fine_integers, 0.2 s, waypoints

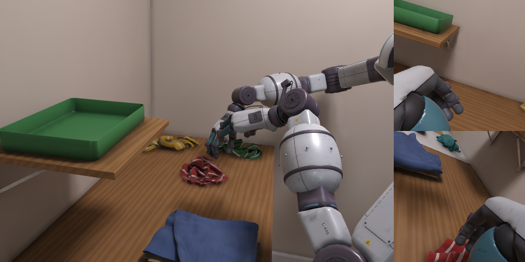R 642 -314 124, 4 4 -100, 59 80 5, 56, tips 21 20 153, 30 96 155, 6 96 155. L 568 -87 291, 31 -65 -70, -90 -43 0, 59, tips 21 -18 153, 30 -98 155, 6 -97 155. Base. Camera 468 974 669, 20 -92 -33, -97 -23 4
64189,-31358,12358,9762,29608,730,5580,2144,1993,15331,2966,9620,15462,553,9607,15470,56806,-8681,29053,21710,-13634,9194,5875,2131,-1830,15291,2979,-9752,15475,579,-9738,15452,0,0,0

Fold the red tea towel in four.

63630,-31062,10331,8647,30085,536,5587,2151,2004,15332,2967,9640,15463,554,9626,15475,56604,-8274,28604,21607,-13855,9051,5852,2121,-1863,15288,2985,-9741,15485,585,-9675,15467,2,1,2
